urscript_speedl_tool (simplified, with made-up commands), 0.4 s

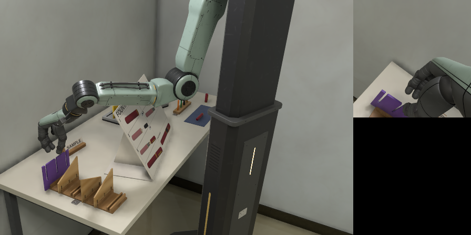R -381 670 1056, -3 100 1, -91 -3 42, 18, tips 19 37 148, 31 74 150, 8 75 149, -14 48 80. Base. Camera 817, 3 45 89, 100 -6 0

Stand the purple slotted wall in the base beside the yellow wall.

speedl(in_tool([-0.001, -0.003, 0.075, 0.00, 0.00, 0.00]), a=5)
rq_move(214)
set_thumb([0.000, 0.000, 0.000])
set_index([0.000, 0.000, 0.000])
set_middle([0.000, 0.000, 0.000])
set_ring([0.000, 0.000, 0.000])
set_base([0.000, 0.000, 0.000])
